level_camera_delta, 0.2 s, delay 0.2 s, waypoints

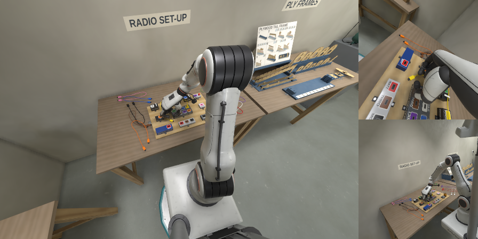R -54 674 509, 1 100 -3, -97 0 -26, 11, tips 24 43 155, 25 90 157, 9 62 105, -14 57 93, -30 56 85. Base. Camera 714, 0 81 58, 100 0 0

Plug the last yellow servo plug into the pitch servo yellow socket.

R506527486500496500499t500500501i500500500m500500500r500500501l501500500
